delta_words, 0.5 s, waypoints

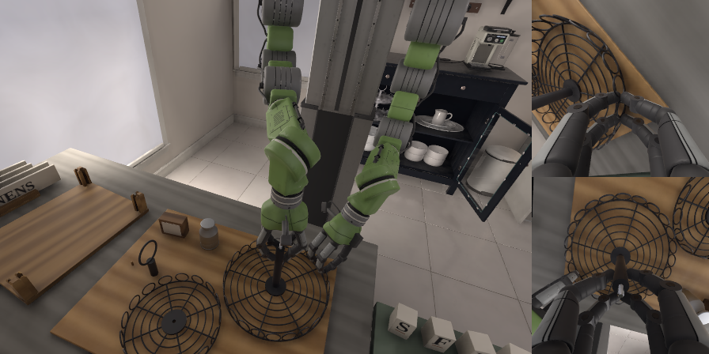R 58 487 397, 0 100 1, -100 0 1, 13, tips 18 -14 146, 18 15 146, -18 4 147, -18 -6 147. L 172 581 435, -38 91 -18, 82 42 39, 0, tips 18 7 145, 18 -7 146, -18 -7 146, -18 7 146. Base. Camera 614, 3 59 81, 100 -6 0

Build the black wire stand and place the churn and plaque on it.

R right 9 down 1 near 3 cw 30 close 12t500516493i500476489m500475486r500525486 L up 1 tipaway 0t500487494i501525485m501525485r501479489 B500500500
